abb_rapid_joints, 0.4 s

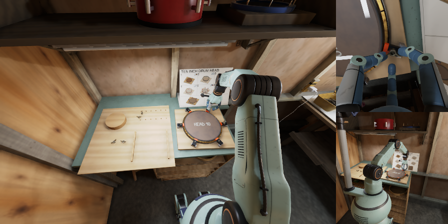R joints 16 50 67 3 56 31, 592 -174 66, 0 1 -100, 66 -75 -1, 28, tips 0 -19 146, 26 7 148, -18 10 147. Torso joints 281. Base. Head -5 50. Camera 48 202 708, 64 -6 -77, -9 -100 0
MoveAbsJ [16.0,49.7,67.2,2.8,56.2,31.4], vmax, fine, tool0;
g_MoveTo 28.2;
Set_thumb [0.0,-19.0,145.8];
Set_index [26.1,7.5,147.9];
Set_middle [-17.6,10.1,146.7];
Set_torso [281.2];
Set_base [0.0,0.0,0.0];
Set_head [-5.0,50.0];

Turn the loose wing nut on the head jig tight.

MoveAbsJ [15.5,50.0,66.7,2.2,56.5,43.9], vmax, fine, tool0;
g_MoveTo 8.1;
Set_thumb [0.0,-15.5,143.9];
Set_index [10.9,6.9,142.9];
Set_middle [-9.6,5.1,142.7];
Set_base [0.1,0.0,0.0];
Set_head [-4.9,50.0];
